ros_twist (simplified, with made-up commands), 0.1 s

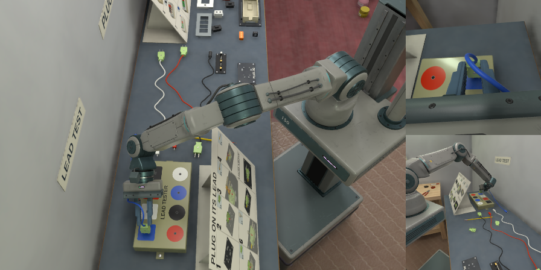R 729 -70 98, 47 67 -57, 81 -59 -3, 20. Base. Camera 844 381 1238, -32 -44 -84, -80 60 -1

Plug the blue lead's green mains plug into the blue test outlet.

twist: {linear: {x: 0.000, y: 0.000, z: 0.000}, angular: {x: 0.00, y: 0.00, z: 0.00}}
gripper: {position: 0.001}
cmd_vel: {linear: {x: 0.000, y: 0.000}, angular: {z: 0.00}}
